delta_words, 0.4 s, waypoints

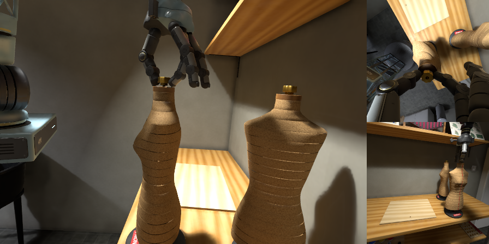R -46 -20 495, 0 100 0, 87 0 -48, 27, tips 0 -28 175, 30 95 176, 0 23 177, -30 94 176. Camera 449, 1 17 98, 100 -7 0

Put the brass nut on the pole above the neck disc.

R up 6 ccw 2 open 5t500498500i500509495m500503500r500508495
